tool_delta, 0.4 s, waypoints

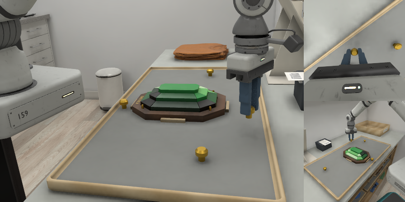R 190 267 634, 1 100 0, -70 0 -71, 22. Camera 340, -2 35 93, 100 7 0

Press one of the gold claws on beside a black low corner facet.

R420487467499499521478
